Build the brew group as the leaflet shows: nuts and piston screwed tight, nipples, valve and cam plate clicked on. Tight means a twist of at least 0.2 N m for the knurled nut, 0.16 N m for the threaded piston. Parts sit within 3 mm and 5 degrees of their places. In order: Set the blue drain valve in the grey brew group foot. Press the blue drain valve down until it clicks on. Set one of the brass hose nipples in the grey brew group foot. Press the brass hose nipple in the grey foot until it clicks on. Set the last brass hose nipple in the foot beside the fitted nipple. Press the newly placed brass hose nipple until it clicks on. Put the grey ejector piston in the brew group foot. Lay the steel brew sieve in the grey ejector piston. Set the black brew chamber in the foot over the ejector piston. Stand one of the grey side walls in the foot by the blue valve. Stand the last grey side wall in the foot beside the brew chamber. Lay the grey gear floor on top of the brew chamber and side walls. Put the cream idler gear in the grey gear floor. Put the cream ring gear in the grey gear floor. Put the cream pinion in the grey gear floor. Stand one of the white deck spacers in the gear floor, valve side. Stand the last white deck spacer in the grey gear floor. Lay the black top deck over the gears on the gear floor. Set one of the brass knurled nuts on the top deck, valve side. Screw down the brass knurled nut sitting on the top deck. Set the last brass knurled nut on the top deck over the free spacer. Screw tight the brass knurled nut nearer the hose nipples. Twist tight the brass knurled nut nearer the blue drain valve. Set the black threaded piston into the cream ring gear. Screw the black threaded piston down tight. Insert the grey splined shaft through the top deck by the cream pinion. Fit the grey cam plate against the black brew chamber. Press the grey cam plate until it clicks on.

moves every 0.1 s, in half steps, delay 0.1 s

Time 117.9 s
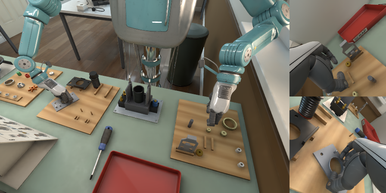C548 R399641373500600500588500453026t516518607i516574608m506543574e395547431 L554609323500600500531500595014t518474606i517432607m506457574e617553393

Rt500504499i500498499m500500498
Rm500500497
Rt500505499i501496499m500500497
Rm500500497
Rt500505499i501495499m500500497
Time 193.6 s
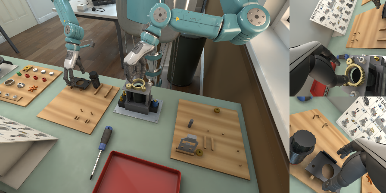C548 R410627402500600500467500406082t516500625i521600626m504595625e392542483 L493594358507599491584499555021t516478625i515428626m507455570e580550371

Ri500498499m500501500 L579530396509512506500m500500502
Ri500498500 L579536396509512506500
L575540401507512505500
L569542409507512505500m500501501
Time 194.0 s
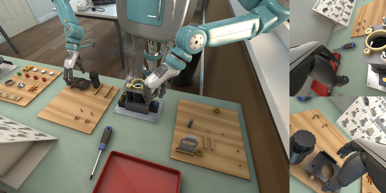C548 R410627402500600500467500406085t515497625i521597625m504596625e392542483 L509601336503600497588499547022t516479625i515428625m507455572e596540372

L555540429505510504500
L534534453503506503500m500501501
L515524478501504503500
hold
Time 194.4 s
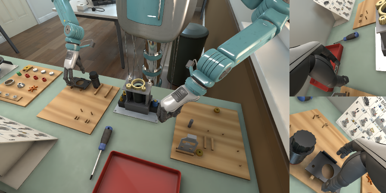C548 R410627402500600500467500406084t515497625i521597626m504596625e392542483 L519609323500600500591500541022t516479625i515428625m507456574e597539371

hold
L499500502
hold
hold
R498518499498502499500
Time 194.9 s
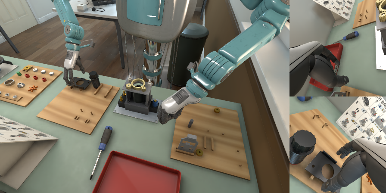C548 R410627402500600500467500406084t515497625i521597626m504596625e392542483 L519609323500600500591500541022t516479625i515428625m507456574e597539372

R497536497e509516489
R497544497
R499540497
R501526503
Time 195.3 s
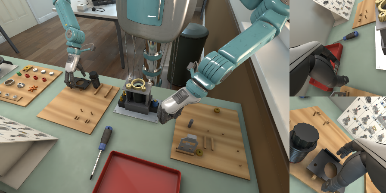C548 R409633402500600499466500406084t515497625i521597626m504596625e393545482 L519609323500600500591500541022t516479625i515428625m507456574e597539372

hold
R500502500
Rt500501500i500498500m500497500
Rt500504500i500496500m500495500
Rm500495500
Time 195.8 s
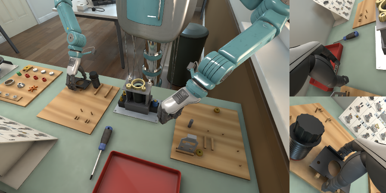C548 R409637402500600499466500406084t515497625i521596626m504596625e395547481 L519609323500600500591500541022t516479625i515428625m507456574e597539371

Rt500503500i500496500m500495500
Rt500503500i500496500m500495500
Rt500503500i500496500m500495500
Rt500503500i500496500m500495500
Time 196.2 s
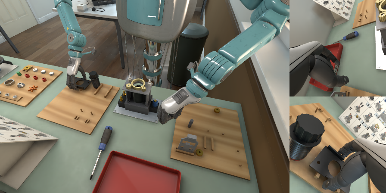C548 R409637402500600499466500406073t516502625i521591626m504589625e395547481 L519609323500600500591500541022t516479625i515428625m507456574e597539371

Rt499503500i500496500m500499500
Rt499498500i500496500
Ri500501500m500501500
Rt500504500i500499500m500498500
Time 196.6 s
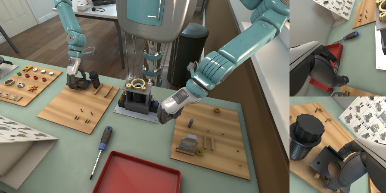C548 R409637402500600499466500406069t515503625i521587626m504587625e395547481 L519609323500600500591500541022t516479625i515428625m507456574e597539371

Rt500511500i500495500m500496500
Rt501515500i500492500m500495500
Rt500512500i500492500m500495499
Rt500513500i500491500m500493499
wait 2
R500486500
R500468500
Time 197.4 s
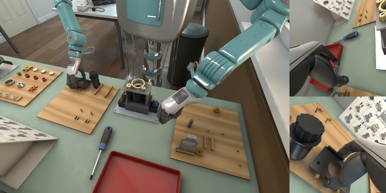C548 R409637402500600500466500406066t515504625i521585626m504586625e395547481 L519609323500600500591500541022t516479625i515428625m507456574e597539371

R498440499
R501418498
R510402496e475448509
R524396488e479450498
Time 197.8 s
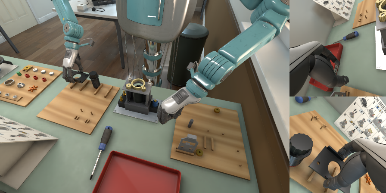C548 R409623402500600499466499406066t515504625i521585626m504586625e391541484 L519609323500600500591500541022t516479625i515428625m507456574e597539371

R548404476e490468477
R574420465e502488453
R593436456501498498500e515502431
R602450451e527510418
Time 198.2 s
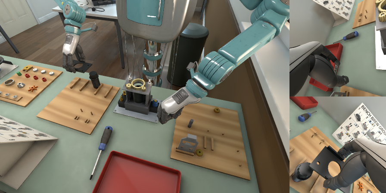C548 R422604396500600499466500406066t515504625i521585626m504586625e389534479 L519609323500600500591500541022t516479625i515428625m507456574e597539372

R606462450500498500500e538512407
R607468449
R608474447500498500500
R610480447
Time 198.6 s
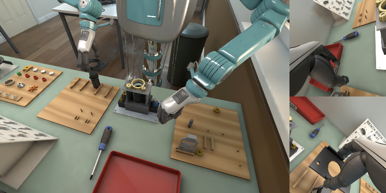C548 R444596385500600500467500406066t515504625i521585626m504586625e396537461 L519609323500600500591500541022t516479625i515428625m507456574e597539371

R612484448500498500500e577510411
R612486448e584506415
R610490447e589504424
R609494449498498499500e596504433
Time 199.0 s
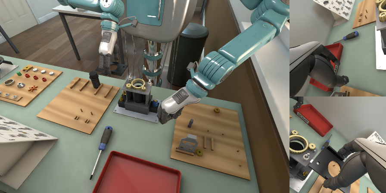C548 R468592374500600500468500405066t515504625i521585626m504586625e412540441 L519609323500600500591500541022t516479625i515428625m507456574e597539371

R604498451e593502445
R590502459
R561508471500498500500
R535510482
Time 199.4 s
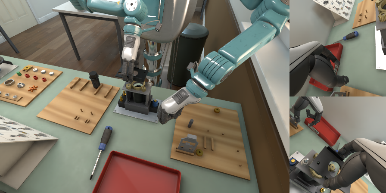C548 R490593364500600500469500405066t515504625i521585626m504586625e435540428 L519609323500600500591500541022t516479625i515428625m507456574e597539371

R516508493
R505504498
hold
hold
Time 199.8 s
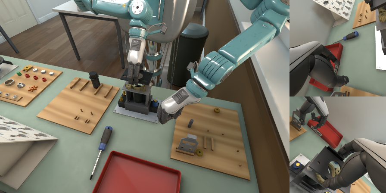C548 R492594363500600500469500405066t515504625i521585626m504586625e438541428 L519609323500600500591500541022t516479625i515428625m507456574e597539371

R500508500498500499500
R500514500496500498500
R500516500
R501516498
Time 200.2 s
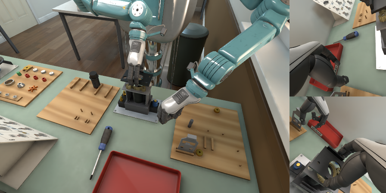C548 R492596363501600498469499405066t515504625i521585626m504586625e437542428 L519609323500600500591500541022t516479625i515428625m507456574e597539372

R501514498
R500512500
hold
hold
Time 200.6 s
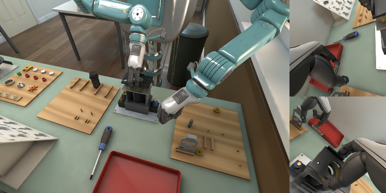C548 R492599363501600498470499405066t515504625i521585626m504586625e438543429 L519609323500600500591500541022t516479625i515428625m507456574e597539372

hold
R500506500
R500512500
R500514500e507518509
R500514500e506522511
